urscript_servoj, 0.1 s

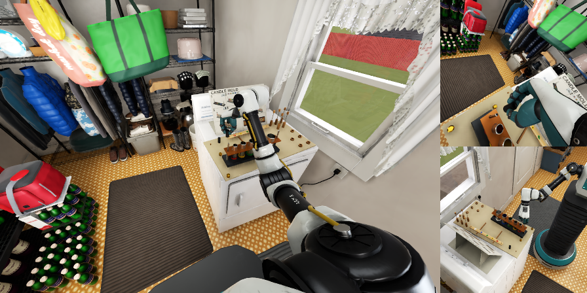R joints 40 25 97 42 -101 -15, 545 -297 1135, 1 0 -100, 90 44 0, 8, tips 15 35 123, 24 59 125, 6 59 125, -10 42 56, -22 41 51. Torso joints 443. Base. Head -26 43. Camera 49 -10 1555, 66 -33 -67, -44 -90 1
servoj([0.7028, 0.4402, 1.6895, 0.7353, -1.7643, -0.2548])
rq_move(233)
set_thumb([0.015, 0.035, 0.123])
set_index([0.024, 0.059, 0.125])
set_middle([0.006, 0.059, 0.125])
set_ring([-0.010, 0.042, 0.056])
set_little([-0.022, 0.041, 0.051])
set_torso([0.443])
set_base([0.000, 0.000, 0.0000])
set_head([-0.4508, 0.7519])

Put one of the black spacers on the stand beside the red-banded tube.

servoj([0.6638, 0.4739, 1.7157, 0.7955, -1.7501, -0.2712])
rq_move(255)
set_thumb([0.017, 0.049, 0.119])
set_index([0.022, 0.051, 0.122])
set_middle([0.006, 0.052, 0.122])
set_ring([-0.011, 0.042, 0.056])
set_little([-0.021, 0.041, 0.052])
set_base([0.000, 0.000, -0.0001])
